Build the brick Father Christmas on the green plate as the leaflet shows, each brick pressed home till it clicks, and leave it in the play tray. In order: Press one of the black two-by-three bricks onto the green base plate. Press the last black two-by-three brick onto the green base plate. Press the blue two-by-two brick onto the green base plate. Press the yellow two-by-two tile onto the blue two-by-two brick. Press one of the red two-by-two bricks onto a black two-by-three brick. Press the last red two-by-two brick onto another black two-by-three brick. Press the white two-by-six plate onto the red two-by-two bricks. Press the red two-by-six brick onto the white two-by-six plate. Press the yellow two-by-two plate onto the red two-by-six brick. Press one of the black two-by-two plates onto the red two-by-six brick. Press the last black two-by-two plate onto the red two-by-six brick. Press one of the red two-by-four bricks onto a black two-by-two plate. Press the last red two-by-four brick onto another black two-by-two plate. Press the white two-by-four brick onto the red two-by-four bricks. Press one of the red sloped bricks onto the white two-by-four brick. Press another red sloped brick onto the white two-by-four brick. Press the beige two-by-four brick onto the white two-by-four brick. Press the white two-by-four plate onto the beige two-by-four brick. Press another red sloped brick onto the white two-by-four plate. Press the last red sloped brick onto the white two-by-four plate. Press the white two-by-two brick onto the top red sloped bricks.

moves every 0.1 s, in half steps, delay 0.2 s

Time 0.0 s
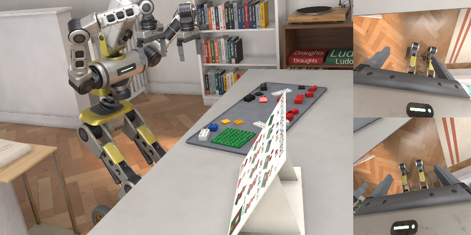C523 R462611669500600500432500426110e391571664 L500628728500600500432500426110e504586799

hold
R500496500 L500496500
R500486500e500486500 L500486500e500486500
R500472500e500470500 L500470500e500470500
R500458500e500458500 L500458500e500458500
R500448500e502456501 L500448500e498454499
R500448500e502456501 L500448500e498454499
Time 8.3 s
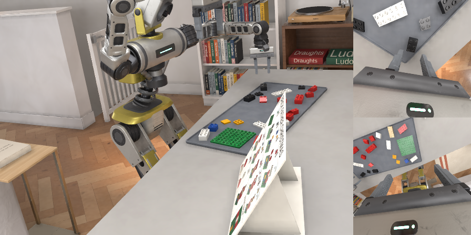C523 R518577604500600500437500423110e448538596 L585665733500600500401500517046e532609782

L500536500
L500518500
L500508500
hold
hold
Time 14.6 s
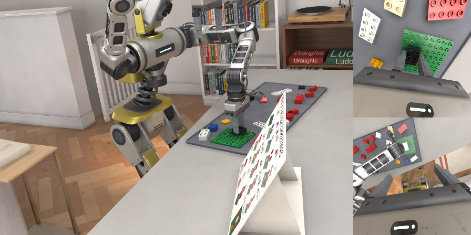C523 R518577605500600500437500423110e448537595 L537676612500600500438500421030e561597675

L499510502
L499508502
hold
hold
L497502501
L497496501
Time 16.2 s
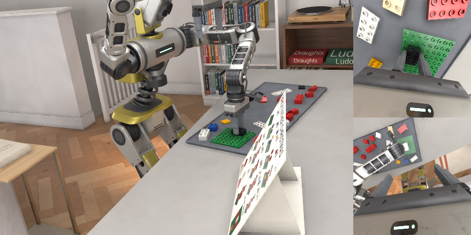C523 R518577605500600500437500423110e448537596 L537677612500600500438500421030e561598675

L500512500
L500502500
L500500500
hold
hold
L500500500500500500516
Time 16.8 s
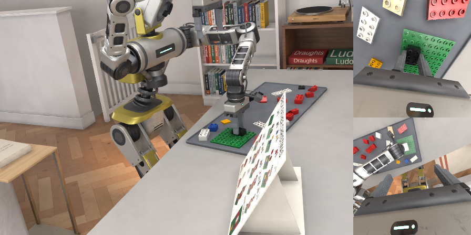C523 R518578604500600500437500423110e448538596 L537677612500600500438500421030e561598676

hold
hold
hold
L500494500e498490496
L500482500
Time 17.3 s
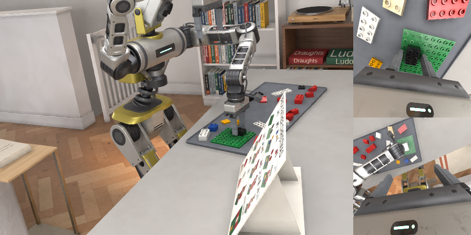C523 R518577604500600500437500423110e448537596 L537677612500600500438500421046e561598676

L500472500
L499466502
L505470515500508500500
L511484539500522500500
L520496571500538500500
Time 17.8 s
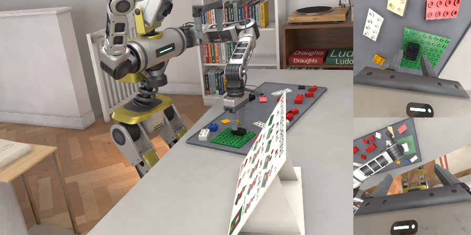C523 R518578604500600500437500423110e448537595 L537670613500600500437500422046e562593677

L529502599500554500500e539488589
L533502618502564501500e538486607
L535500624502568501500e532490620
L535500624500570500500e523494628
L534500626500570500500e511496633
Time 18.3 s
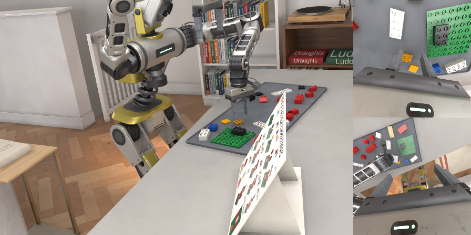C523 R518577604500600500437500423110e448537595 L546669642500600500405500467046e571590702

L535502627503570499500e498502634
L535502627503570499500e484506638
L535502627503570499500
L535500627501570498500
L535500624501568498500
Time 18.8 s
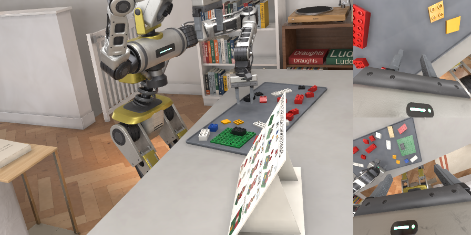C523 R518577604500600500437500423110e448537595 L554669672500600499403500524046e569591739

L535500620502566501500
L531502603503556499500
L523502575503540499500
L514506543503524499500
L508512517
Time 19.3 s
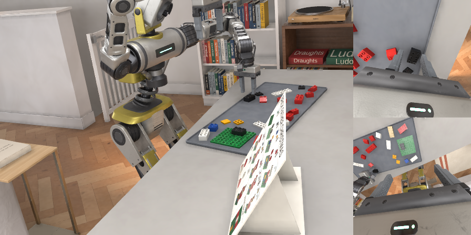C523 R518577604500600500437500423110e448537595 L561669700500600499429500570046e550601770

L502512504
L500506500
L500502500500500500500
hold
hold
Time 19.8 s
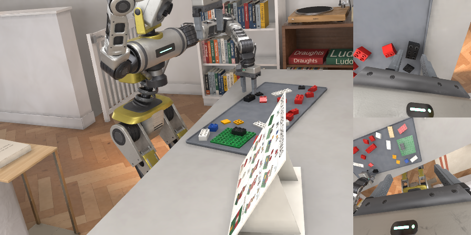C523 R518578604500600500437500423110e448537595 L562671702500600500432500574046e549602771

hold
L500510500
L500520500500502500500
L500528500
L500528500
L500522500
L500512500
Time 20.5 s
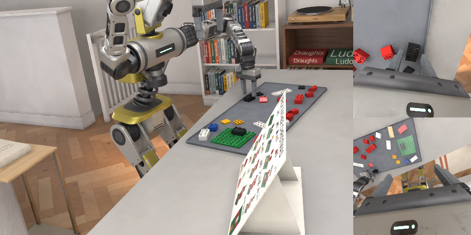C523 R518578604500600500437500423110e448537596 L562677702500600500433500574046e550602770

hold
L500502500
L500500500500500500460
L500500500500500500460
L500500500500500500462
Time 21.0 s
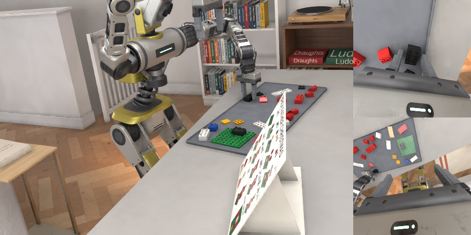C523 R518578604500600500437500423110e448537596 L562678702500600500433500574038e551602770

hold
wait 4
L496488488500496500500
L490472470500486500500
L478452435500468500500
L468440403500452500500e567474417
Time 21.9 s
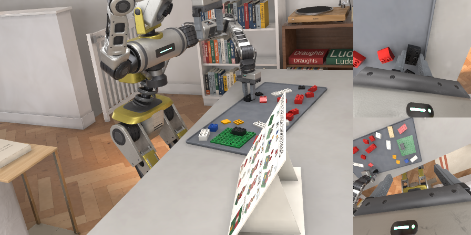C523 R518577604500600500437500423110e448537596 L562677700500600500431500572030e553601768

L460452380500444500500e578470383
L456476373499438502500e572470359
L455492370499436502500
L455500370500434500500
L457502371498434499500
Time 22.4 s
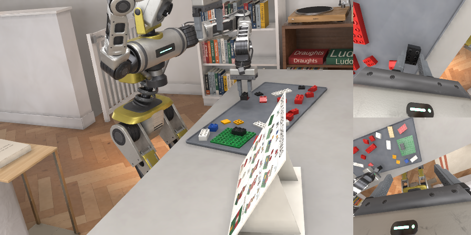C523 R518577604500600500437500423110e448537596 L551666669500600501404500528030e570593736

L457500371498436499500e504496355
L457500371497436501500e490498363
L458500369497436501500e476504366
L458502369497436501500e465508373
L458502369498434499500e452512375
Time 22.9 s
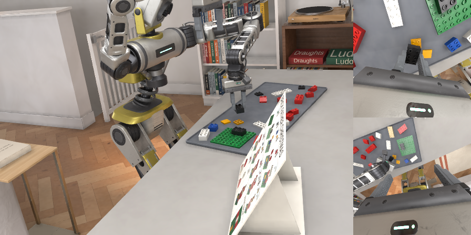C523 R518578604500600500437500423110e448537596 L540666638500600501403500476030e570593697

L459502370498436499500e442514383
L461508378498440499500e435514395
L473526406498452499500
L485540437498468499500
L496540467498484499500
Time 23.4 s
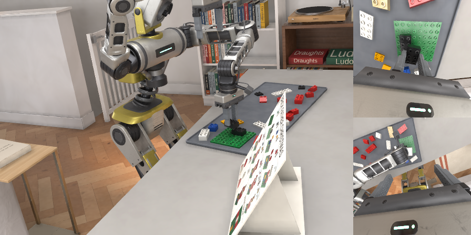C523 R518578604500600500437500423110e448538596 L528668603500600501433501426030e555597668

L502530489
hold
hold
L502502501
hold
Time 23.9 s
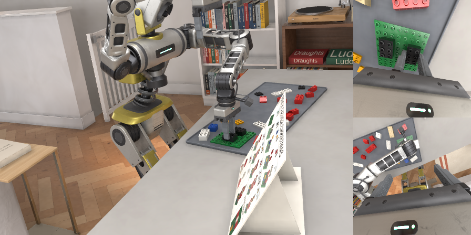C523 R518577604500600500437500423110e448538596 L527674599500600500439500421030e552601664

hold
hold
hold
L500492500
L500486500
L500486500
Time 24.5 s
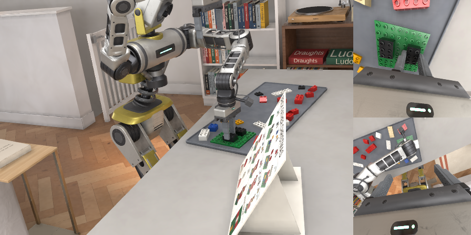C523 R518578604500600500437500423110e448538596 L527674599500600500438500421030e552601664

hold
L502502501
L502510501
hold
hold
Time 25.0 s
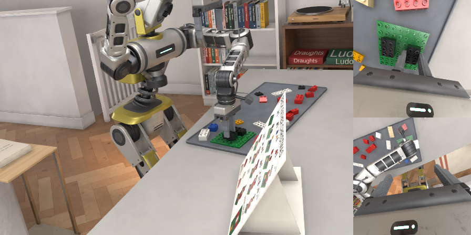C523 R518578604500600500437500423110e448538596 L527673600500600500438500421030e552601665

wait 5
L498502499
L498504499
L498506499
L500508500
L500514500
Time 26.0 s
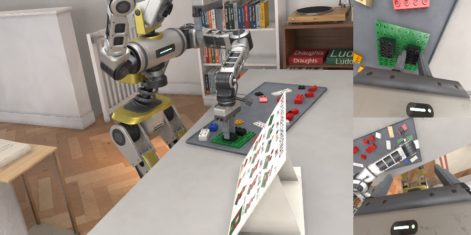C523 R518578604500600500437500423110e448538596 L527674599500600500438500421030e552601664

L500518500
L500524500
L500528500
L500524500
L500522500
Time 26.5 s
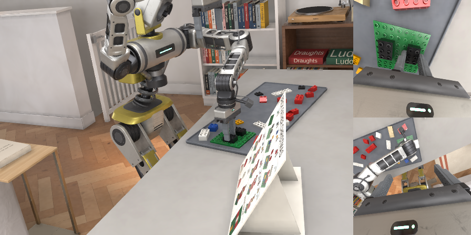C523 R518577605500600500437500423110e448538596 L527676599501600500439500421030e552603664

L500514500
L500504500
L500502500
hold
hold
L500502500502500501516
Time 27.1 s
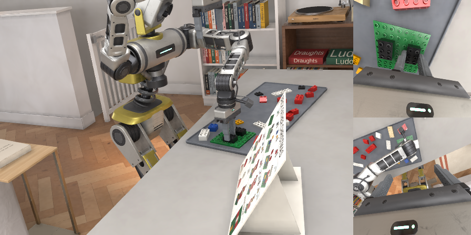C523 R518577604500600500437500423110e448538596 L527676599501600500439500421030e552603664

hold
hold
hold
R500500500500500500460 L500494500
R500500500500500500460 L500482500e502480501
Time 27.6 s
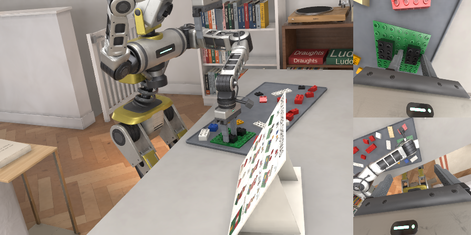C523 R518577604500600500437500423106e448538596 L527676599500600501439501421046e552603664

R500500500500500500460 L500472500e502478501
R500500500500500500476 L500466500e505480508
L509474512500510500500e515484518
L527486533500526500500e528488531
L549498558500544500500e546490556
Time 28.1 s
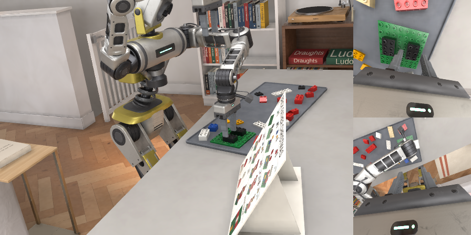C523 R518578604500600500437500423046e448538596 L528670601500600500434500424046e553598666

L568500581500564500500
R500508504500504500500 L577500596500576500500
R498518508500512500500 L582500601500580500500
R496538521500530500500e492502493 L582500601500582500500e543492610
R492564540500554500500e494506487 L582502601502582501500e533492611
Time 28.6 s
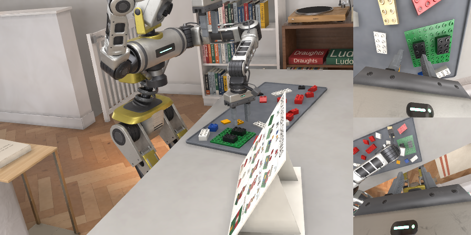C523 R518579605500600500434500425046e448537595 L545669621500600499405500470046e567597688

R490584555500574500500e499508486 L580502603503582499500e524494611
R489590561500586500500e504506493 L582500604501582498500e514498612
R488592565501590498500e511502502 L582500601501582498500e505500611
R488592565501590498500e516496517 L582500601502582501500e497502606
R489592561503584499500e524496522 L582500601502582501500e488502600
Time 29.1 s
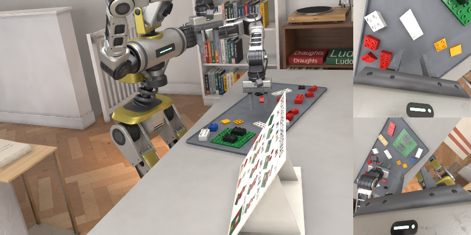C523 R515603621500600500401500489046e448539594 L569669651500600500413500549046e573596718

R490592555502576501500e530498523 L583500602501582498500e482504595
R494592541502558501500 L582500601501580498500e479502585
R495592523500532500500 L579500597500580500500
R498592508501514498500 L568500581500568500500
R499592502 L547500557501548498500
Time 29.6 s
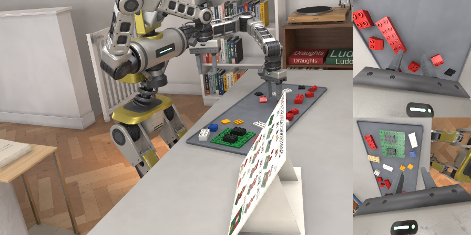C523 R514625631500600500407500538046e457539600 L588669675500600499461500592046e568597742

R500592500 L525504532501528498500
R500592500e553522516 L509512512
R500592500e555526522 L503514502
R501592498e556532523
R501590498
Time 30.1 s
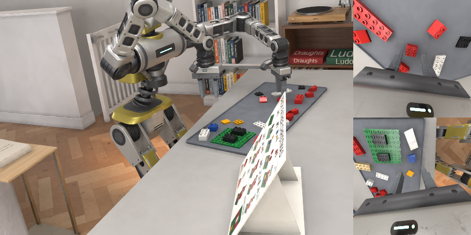C523 R513652631500600500408500540046e470545603 L595671683500600500484500599046e566598747

R500588500e554546514 L498500499
R500574500e544546501
R500548500e529536494
R500524500e515518495
hold
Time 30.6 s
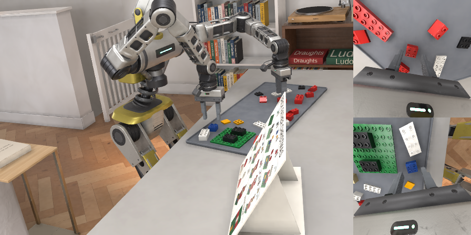C523 R513670631500600500408500540046e482556605 L595671683500600500484500599046e567598747

R500502500
hold
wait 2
R502510501499498502500
R502520501e512520496
R500528500e513526489
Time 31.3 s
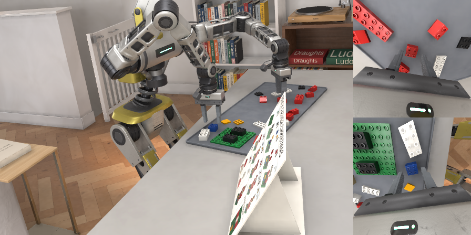C523 R514672631500600500408500539046e483557605 L595671683500600500484500599046e567598747

R500526500e512528484
R500520500e508522486
R500514500e505516489
hold
hold
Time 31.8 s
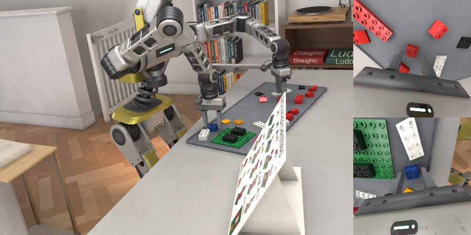C523 R513678631500600500408500539046e486563601 L595671683500600500484500599046e567598747

hold
R500500500500500500460
R500500500500500500460
R500500500500500500465
hold
hold
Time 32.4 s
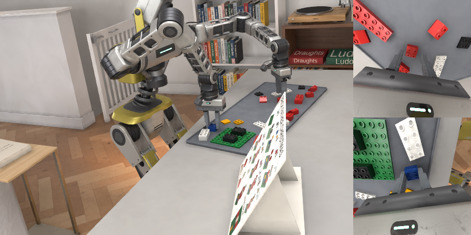C523 R514678631500600500408500539031e486564601 L595671683500600500484500599046e567598747

hold
R500490500
R501476498e486494477
R506458490500504500500e473492460
R510452476500510500500
R522464448500522500500
R533486426500532500500e473514448
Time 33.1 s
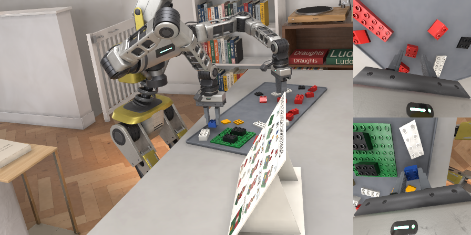C523 R515671629500600500409500542031e481561595 L595672683500600500484500599046e567598747

R531512430500532500500e483540443
R520528447500524500500e491552450
R512528472e498544468
R505522491500504500500e501528482
R500512500e505514496
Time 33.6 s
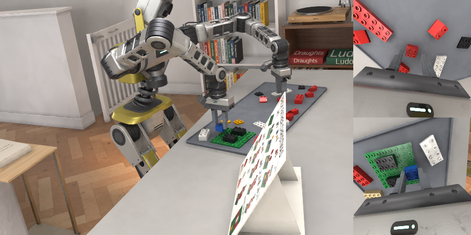C523 R521673614500600500421499561031e477570583 L595672683500600500484500599046e566598747

Re501504498
hold
hold
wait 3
R500504500
R500506500e500512493
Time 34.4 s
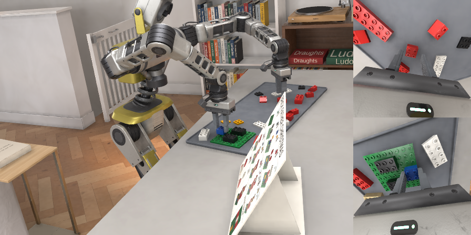C523 R521674614500600500421499561031e477572582 L595671683500600500484500599046e567598747

R500506500e497518486
R500506500e495518485
R500510500e499518490
R500514500e501522491
R500518500e502522492
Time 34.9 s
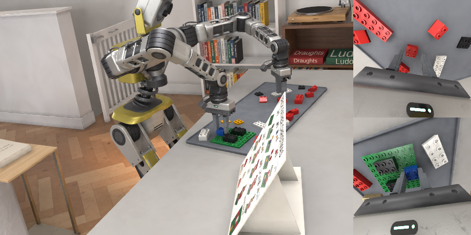C523 R521676614500600500421500561031e477576579 L595671683500600500484500599046e567598747

R500518500e501522491
R500516500
hold
R500508500
R500502500
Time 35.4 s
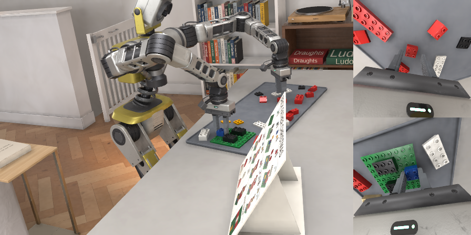C523 R521677614500600500421500561031e476579578 L595671683500600500484500599046e567598747

R500500500
hold
hold
hold
R500500500500500500516
hold
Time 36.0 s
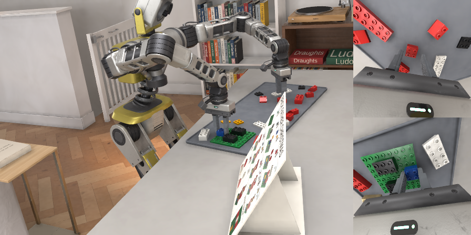C523 R521677614500600500421500561031e476578578 L595671683500600500484500599046e567598747

hold
hold
R500494500
R500486500
R500474500
R500464500
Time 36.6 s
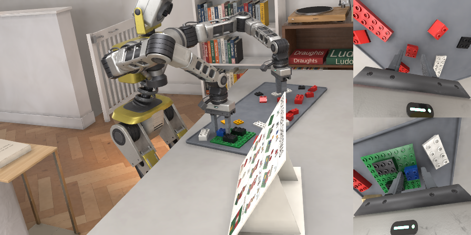C523 R521676614500600500421500561047e476578577 L595671683500600500484500599046e567598747

R503468511500504500500
R506484529500512500500
R513496559500526500500
R521500590500540500500
R524500608500548500500
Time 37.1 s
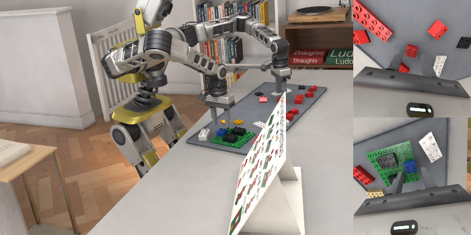C523 R522669620500600500427500569047e477574581 L595671683500600500484500599046e567598747

R524500611500550500500e557492584
R519500591500542500500
R512502561500528500500
R506506532501516498500
R504512512
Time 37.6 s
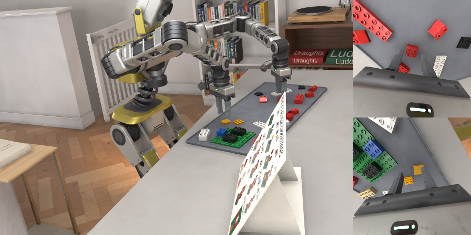C523 R527670644499600499456500590047e490573599 L595671683500600500484500599046e567598747

R501512503
hold
hold
hold
hold
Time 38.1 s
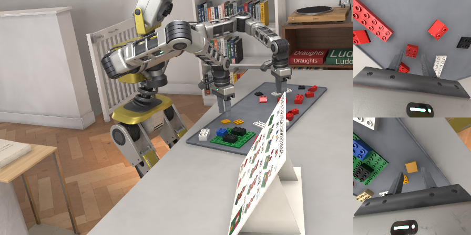C523 R528671646500600500460500592047e491574601 L595671683500600500484500599046e567598747

hold
R501512498
R501526498
R498534499e509530496
R500534500e507538488
R500526500e507532492
R500516500e504516498
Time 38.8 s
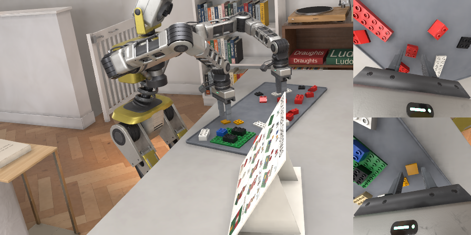C523 R528677646500600500460500592047e493580600 L595671683500600500484500599046e567598747

R500508500e502504501
hold
hold
R500500500500500500460
R500500500500500500460
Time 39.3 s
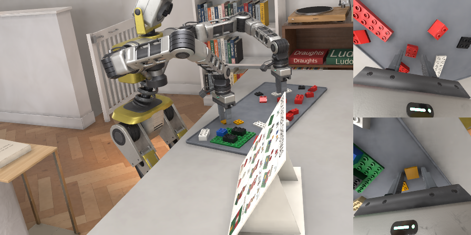C523 R528680646500600500460500592047e494582599 L595671683500600500484500599046e567598747

R500500500500500500465
hold
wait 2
R500488500
R499474497
R497452489500496500500
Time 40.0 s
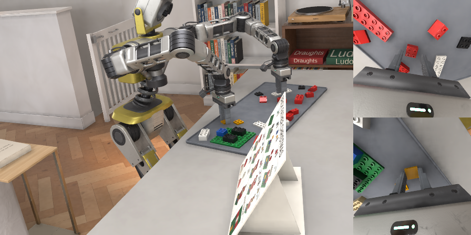C523 R528679646500600500460500592031e493581599 L595671683500600500484500599046e567598747

R496440476499488502500
R489452442499472502500
R482474407500458500500
R475490387500450500500
R473500386500448500500
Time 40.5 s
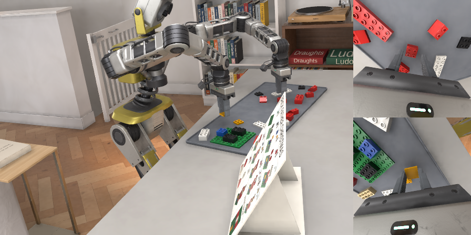C523 R525668634500600500444500583031e484575588 L595672683500600500484500599046e567598747

R479508410499458502500
R487514441499472502500
R496518472
R499520490500496500500
R500514500
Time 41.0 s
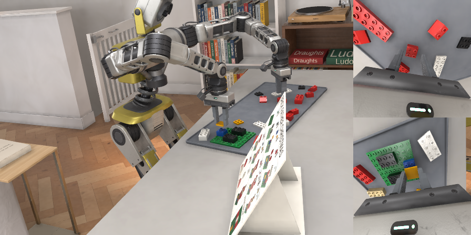C523 R521669614500600500421500562031e473578575 L595671683500600500484500599046e567598747

hold
hold
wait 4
R500502500
R500504500
R500506500e504496505
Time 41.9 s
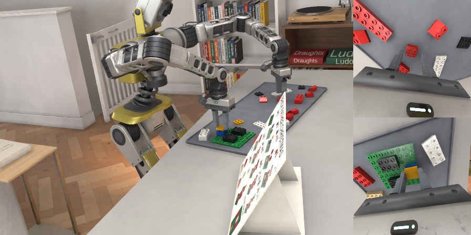C523 R521672614500600500421500561031e473579575 L595671683500600500484500599046e567598747

R500506500
R500510500
R500514500
R500518500
R500518500
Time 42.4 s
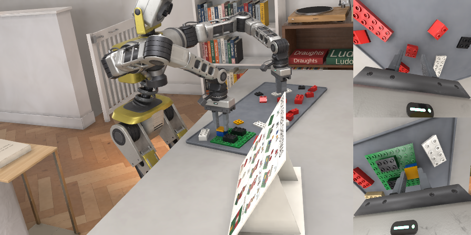C523 R521674614500600500421500561031e474579576 L595671683500600500484500599046e567598747

hold
hold
R500508500
R500502500
R500500500
hold
